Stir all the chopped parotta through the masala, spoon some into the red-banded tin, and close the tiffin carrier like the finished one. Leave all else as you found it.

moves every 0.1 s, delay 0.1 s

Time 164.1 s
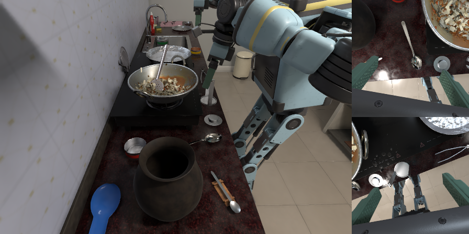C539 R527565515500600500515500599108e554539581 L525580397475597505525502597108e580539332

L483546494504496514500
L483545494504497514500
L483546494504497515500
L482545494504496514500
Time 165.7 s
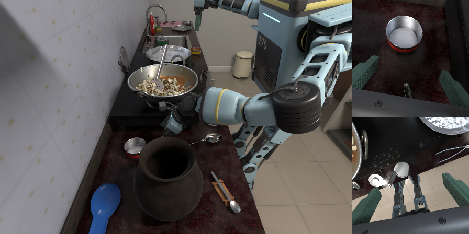C539 R527565515500600500515500599108e554539581 L479638390438578509514500599108e570566341

L477505499
L482504499
L490502499e492498507
hold
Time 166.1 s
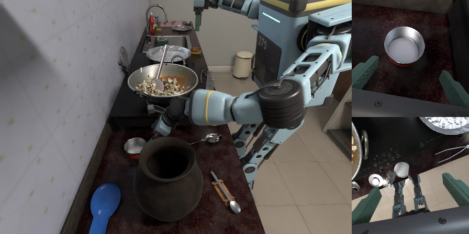C539 R527565515500600500515500599108e554539581 L470640390438578509514500599108e564568347

hold
L500500500
L499501500
L494504499
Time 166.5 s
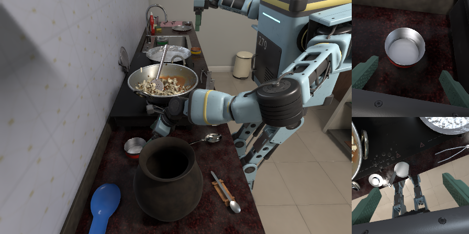C539 R527565515500600500515500599108e554539581 L469640390438578509514500599108e563567348

L487508498
L483511497
L480512497
L480513497
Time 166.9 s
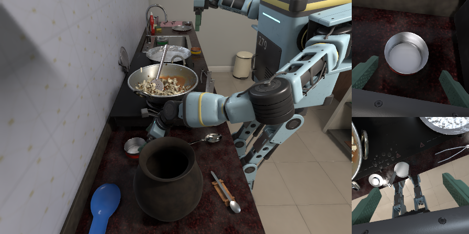C539 R527565515500600500515500599108e554539581 L463644388438578509514500599108e560569351

L482514497
L485515499
L487514501
L488514502
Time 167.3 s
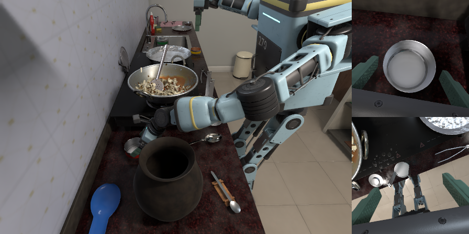C539 R527565515500600500515500599108e554539581 L456650388438578509514500599108e555572359

L490512501
L495506501
L498501500
hold
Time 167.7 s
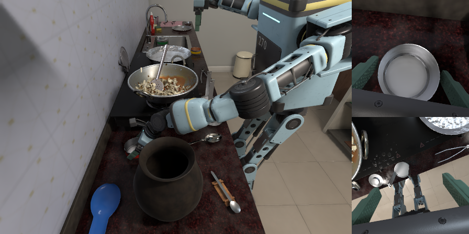C539 R527565515500600500515500599108e554539581 L452654388437578509514500599108e552576366

L501501500500500500494
hold
L500500500
L500499500500500500494
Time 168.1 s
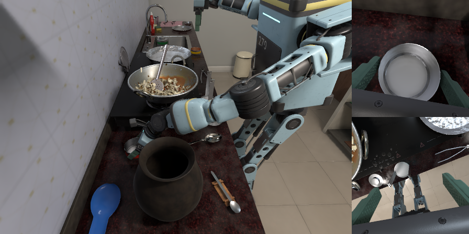C539 R527565515500600500515500599108e554539581 L452654388437578509514500599102e552576366

hold
L500500500500500500494
hold
L500500500500500500494
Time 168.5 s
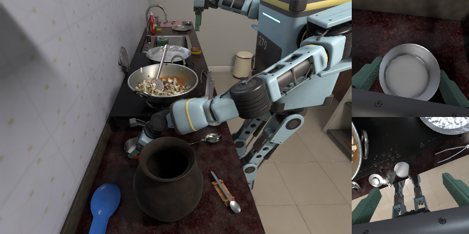C539 R527565515500600500515500599108e554539581 L452654388437578509514500599093e552576366

hold
L500500500500500500494
L500499500
L502492500
L507485500
L517483500
L527486501
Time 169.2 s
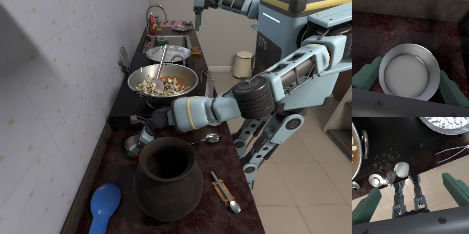C539 R527565515500600500515500599108e554539581 L455650388437577509514500599092e553574363

L532489501
L532490502
L527492502
L520495501
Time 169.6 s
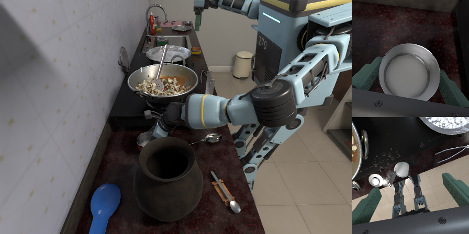C539 R527565515500600500515500599108e554539581 L468645389437577509514500599092e561570350

L511498500
L503499500
hold
hold
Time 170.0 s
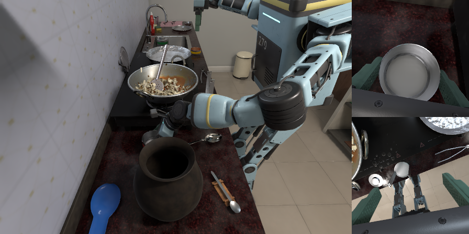C539 R527565515500600500515500599108e554539581 L472644389438578509514500599092e565569347

L509499500
L519498499
L532496498
L541495499
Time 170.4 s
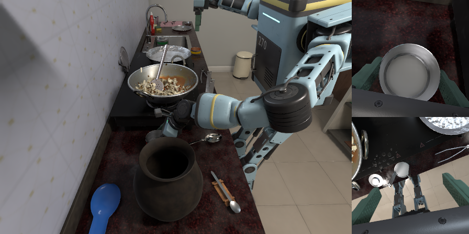C539 R527565515500600500515500599108e554539581 L478643389437578509514500599092e567569344

L548494499
L550494500
L550495500e529494481
L550496500500501500500e529493483
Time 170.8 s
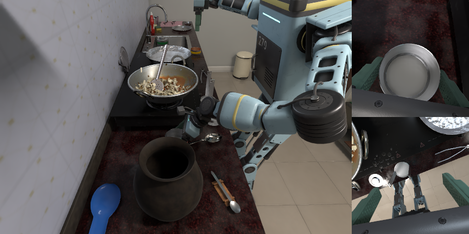C539 R527565515500600500515500599108e554539581 L499641389437578509514500599092e580568334

L551498498500504500500e533493482
L550502495500508500500e536492483
L549506493500512499500
L546507492500514500500
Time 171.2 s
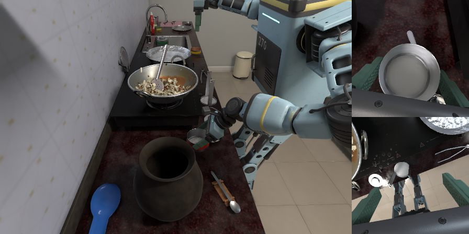C539 R527565515500600500515500599108e553539581 L521641388438577514522500598092e594564327

L536508492500512500500
L523505495501508500500
L517503497501506499500
L516503497500506499500e516498498
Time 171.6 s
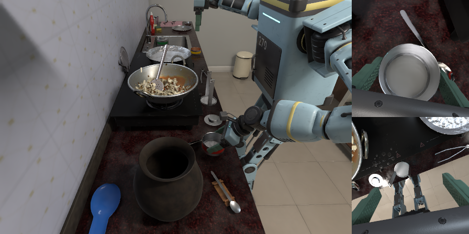C539 R527565515500600500515500599108e554539581 L535643385441577524537500593092e608560322

L517504496500505500500e517499498
L515505496500504500500e515499498
L508504499500503500500e509502499
L505504499500502500500e506503500
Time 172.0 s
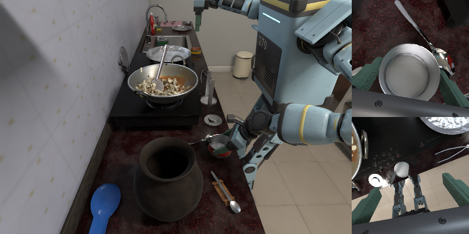C539 R527565515500600500515500599108e554539581 L542645384444578528544500590092e615559322

L505505499e505503500
L504504498500501501500e506503500
L504504498e505503500
L505505499500501500500e505503500
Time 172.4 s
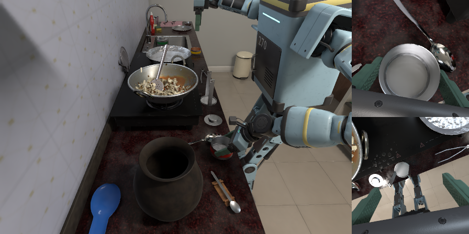C539 R527565515500600500515500599108e554539581 L544647383444578529546500589092e617560321

L504504499500501500500e505503500
L504506498500501500500e505504500
L503511499e505510501
L500514500
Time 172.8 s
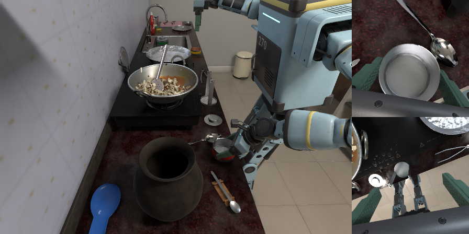C539 R527565515500600500515500599108e554539581 L546650383445578530548500588092e620562322

L500513500
L500509500
hold
hold
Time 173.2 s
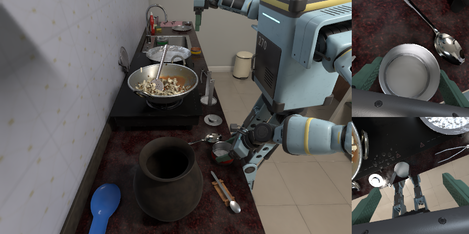C539 R527565515500600500515500599108e553539581 L545655383444577530548501588093e621568323

hold
L500501500500500500517
hold
hold
hold
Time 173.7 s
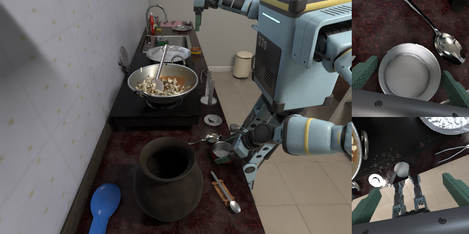C539 R527565515500600500515500599108e553539581 L546655383444578530548501588110e621568323

L500498500
L503494498
L506490496
L507489495500499500500
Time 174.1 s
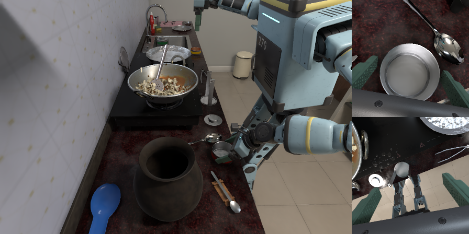C539 R527565515500600500515500599108e553539581 L546653382444577530548500588110e622567322

L506490495
L506492496
L505493497
L504492497
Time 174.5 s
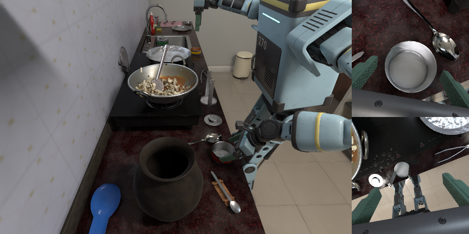C539 R527565515500600500515500599108e553539581 L549649381444577530548500588110e625562322

L504492497499500500500
L505492497
L504492496
L504492496
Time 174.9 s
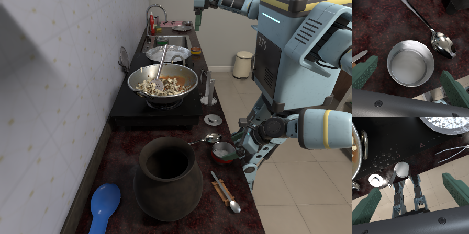C539 R527565515500600500515500599108e553539581 L551645380444578530548501588110e629560322

L504486496500499500500e523502504
L505471494499498498500e536504507
L502459493499496497500e536506509
L494456496498495495500e518511506
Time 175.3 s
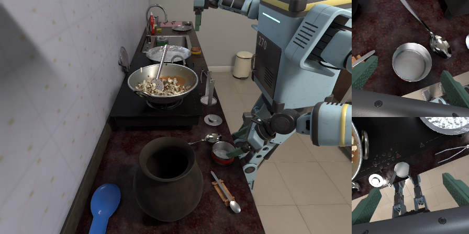C539 R527565515500600500515500599108e554539581 L553636378445579528546500589110e640560323

L486456499498494494500e497515502
L482457499498492493500e479509497
L479458498498491492500e463493491
L477461497497490490500
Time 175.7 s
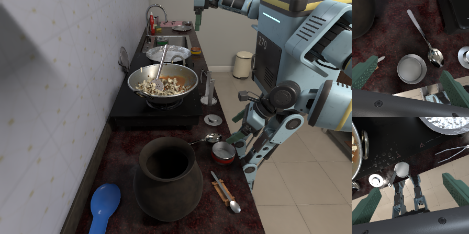C539 R527565515500600500515500599108e554539581 L547616377450585520536499593110e641565324

L476466497496489490500
L476475498496489490500
L479486498497491491500
L484493498498493494500
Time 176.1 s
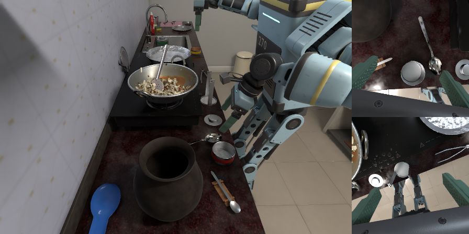C539 R527565515500600500515500599108e554539581 L537603376462592508520500598110e619552321

L491498499499496496500
hold
hold
hold
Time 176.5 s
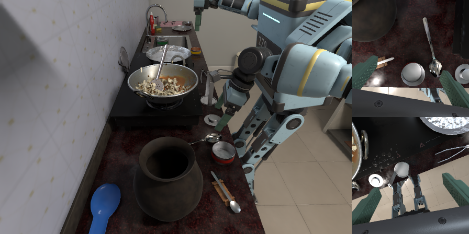C539 R527565515500600500515500599108e554539581 L533602376466594505515500599110e610545322

hold
L499500500 B498501503
B492507516
B482514533
B475519545
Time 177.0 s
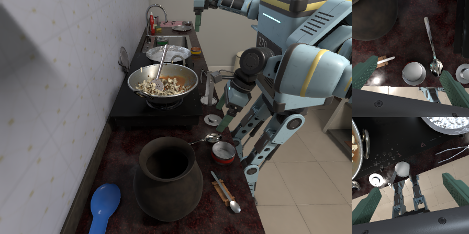C539 R527565513500600499513501599108e553539578 L536602374466594504514500599110e614545320

B474520546
B479516537
B489508520
B498504509
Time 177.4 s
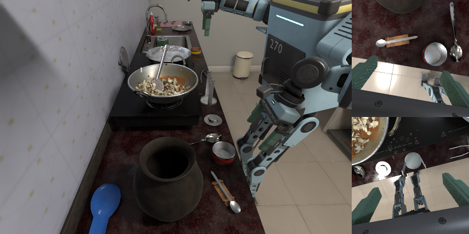C539 R535564490500600500500500600108e550539561 L561602354465594501501500600110e644545313

B502507511
B502516522
B500524532
B499529538
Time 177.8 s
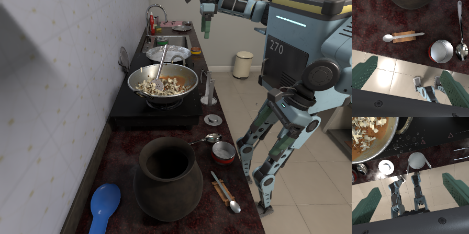C539 R532565484500600499496501600108e546539553 L565601349466594498496501600110e652545310

B499531541
B500529539
B500526535
L500500501 B500520528
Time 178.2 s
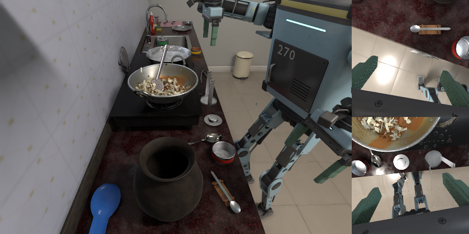C539 R534565458500600500484500599108e538539529 L583602327466594495484500599110e673545300

B500513518
B499506508
hold
hold
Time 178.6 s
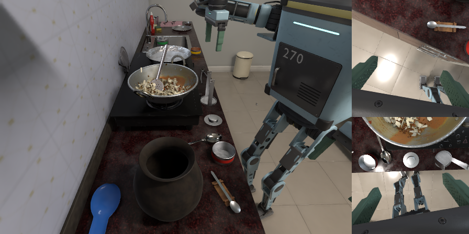C539 R536565445500600500478500598108e536539516 L593602318466594493478500598110e684545296

hold
hold
hold
hold
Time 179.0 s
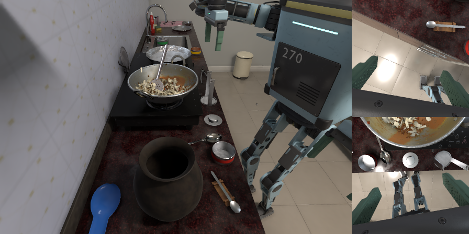C539 R536565446500600500478500598108e536539517 L592602319467594493478500598110e683545296

hold
R501504495500503500500e500496498
R502510489500506500500e500491496
R503516481500510500500e499488491
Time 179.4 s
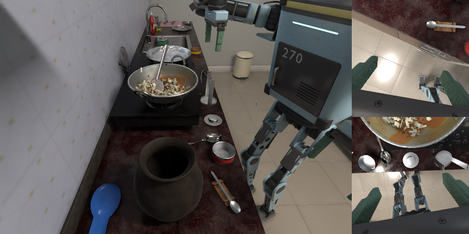C539 R536565445500600500480500598108e536538516 L592602319467594492478500598110e683545296

R504522475500514500500e497493484
R505526471500517500500e495501477
R506528468500518500500e494507473
R506530467500519500500e494510471
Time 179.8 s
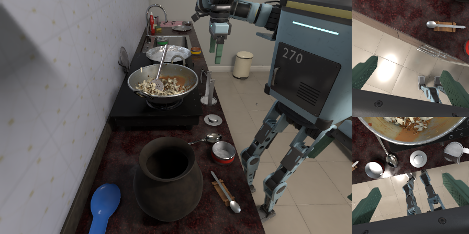C539 R538575435500600500500500600108e535536510 L592601318466594492478500598110e683545296

R506530466499519500500e495510470
R506530467499519500500
R506529467499519500500
R506529467500518500500
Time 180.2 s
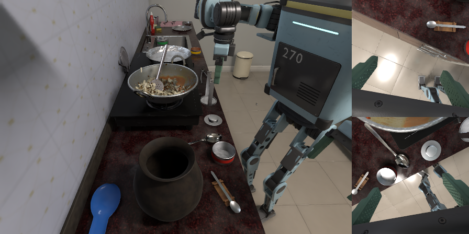C539 R540588420500600500529500596108e532540496 L592602318467594493478500598110e683545296

R506530466500519500500
R506529466499519500500
R506529467499519500500
R506529467500519500500
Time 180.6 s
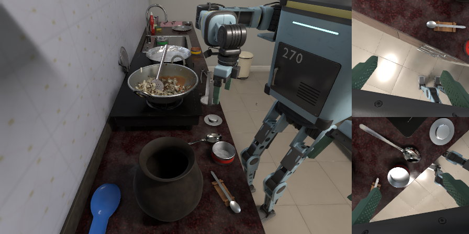C539 R543601405500600500555500583108e533546481 L592602318467594493478500598110e683545296

R506529467500518500500
R506530467499518500500
R506532468499518500500
R505534476500514500500
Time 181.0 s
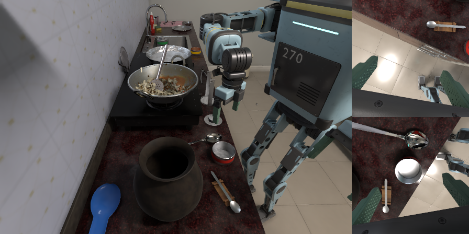C539 R546614390500600500577500564108e537554466 L592602318467594492478500598110e683545296

R503535484500509500500
R501529493
R500519498499501500500
R500509500
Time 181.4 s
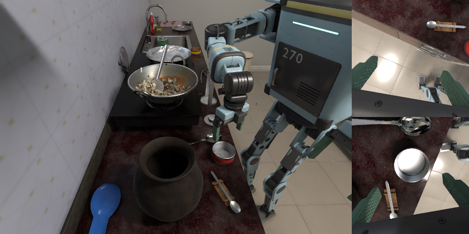C539 R547629382500600501585499552108e541562458 L592602318467594493478500598110e683545296

R500503500
hold
hold
R500507501
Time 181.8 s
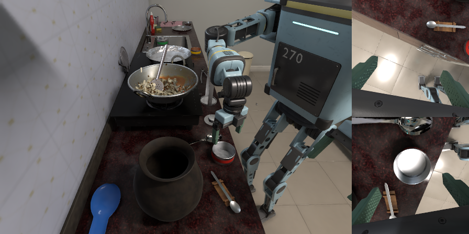C539 R547631382500600500586500552108e541563458 L592602318467594493478500598110e683545296

R501514501
R502523502
R502529501
R502529501
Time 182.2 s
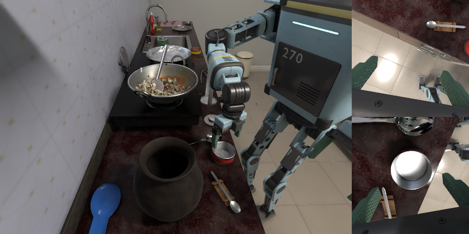C539 R548639383500600500586500552108e542566458 L592602318467594493478500598110e683545296

R501525500
R501522501
R500521500
R500519500
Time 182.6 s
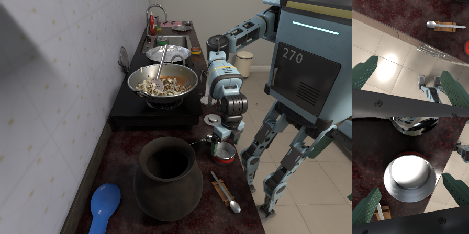C539 R548650383500600500586500552108e544573457 L592602318467594493478500598110e683545296

R500514500
R500508500
R500502500500500501500
hold
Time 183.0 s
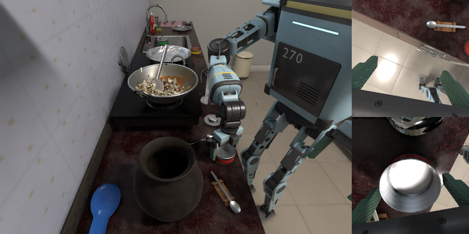C539 R548655383500600500586500552108e546576456 L592602318467594493478500598110e683545296

R500499500500500500494
hold
R499500500500500500494
hold
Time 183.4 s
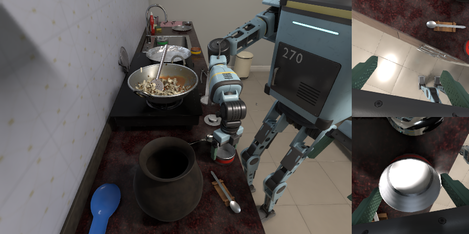C539 R548655383500600500586500552096e546576456 L592602318467594493478500598110e683545296

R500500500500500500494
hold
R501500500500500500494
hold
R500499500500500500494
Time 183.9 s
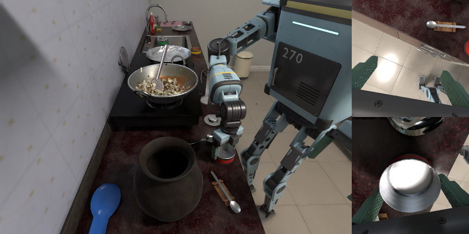C539 R548655383500600500586500552093e546576456 L592602318467594493478500598110e683545296

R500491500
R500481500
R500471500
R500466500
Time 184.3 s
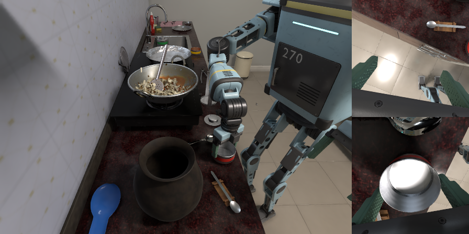C539 R548651383500600500586500552093e544574457 L592602318467594493478500598110e683545296

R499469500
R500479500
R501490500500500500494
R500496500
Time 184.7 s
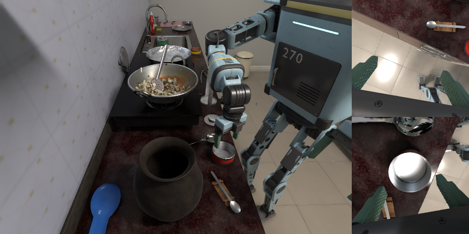C539 R548638383500600500586500552087e542567458 L592602318467594493478500598110e683545296

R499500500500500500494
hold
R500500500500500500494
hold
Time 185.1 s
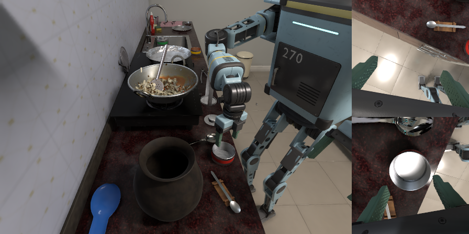C539 R548638383500600500586500552076e542567458 L592602318467594493478500598110e683545296

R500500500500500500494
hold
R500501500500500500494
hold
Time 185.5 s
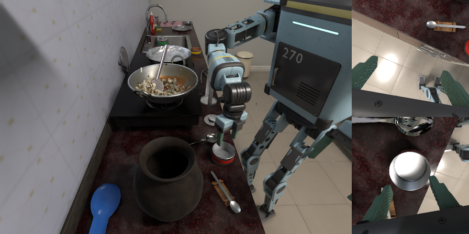C539 R548637383500600500586500552064e542567458 L592602318467594493478500598110e683545296

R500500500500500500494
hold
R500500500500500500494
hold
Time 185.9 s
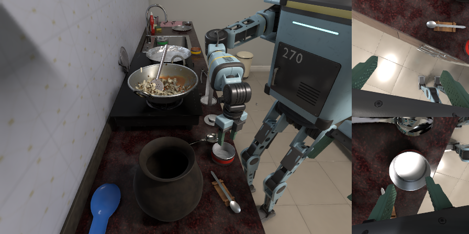C539 R548638383500600500586500552052e542567458 L592602318467594493478500598110e683545296

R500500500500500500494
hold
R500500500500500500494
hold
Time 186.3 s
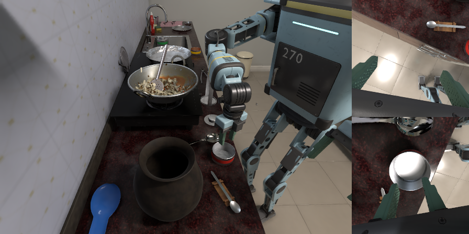C539 R548638383500600500586500552040e542567458 L592602318467594493478500598110e683545296

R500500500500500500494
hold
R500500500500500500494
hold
